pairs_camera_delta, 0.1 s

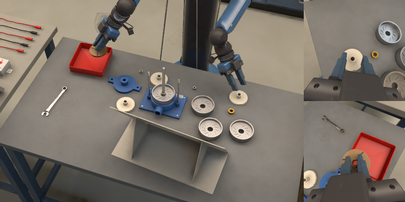R -235 -238 1805, -58 67 47, -38 -73 57, 18. L 364 -67 1748, 43 85 30, -76 52 -39, 38. Base. Camera 1426, -1 -61 -79

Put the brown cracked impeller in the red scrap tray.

R: position x=-35 y=-5 z=+37 rotation rx=+0.1 ry=+4.1 rz=+6.2 grip=-18 | L: position x=+0 y=+0 z=+0 | base forward=+0 left=+0 turn_left=+0.0
